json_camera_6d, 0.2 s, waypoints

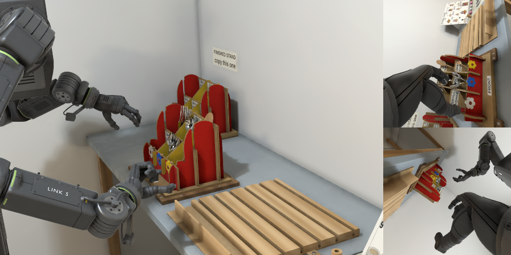R -57 115 1161, 88 -19 43, -47 -35 81, 40, tips 13 3 97, 13 75 98, 5 36 62, -9 34 55, -18 33 50. L -192 -9 1517, 44 65 62, -88 20 42, 59, tips 12 -3 104, 20 -75 106, 5 -75 105, -8 -34 56, -18 -33 50. Base. Camera 612, -6 -95 -31
{"right": {"position": [-0.057, 0.115, 1.161], "rotation": [0.001, 0.916, 0.401, -0.474, -0.353, 0.807], "gripper": 0.040, "thumb": [0.013, 0.003, 0.097], "index": [0.013, 0.075, 0.098], "middle": [0.005, 0.036, 0.062], "ring": [-0.009, 0.034, 0.055], "little": [-0.018, 0.033, 0.050]}, "left": {"position": [-0.192, -0.009, 1.517], "rotation": [-0.154, 0.730, -0.666, -0.885, 0.198, 0.422], "gripper": 0.059, "thumb": [0.012, -0.003, 0.104], "index": [0.020, -0.075, 0.106], "middle": [0.005, -0.075, 0.105], "ring": [-0.008, -0.034, 0.056], "little": [-0.018, -0.033, 0.050]}, "base": [0.000, 0.000, 0.000]}

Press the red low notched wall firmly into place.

{"done": true}
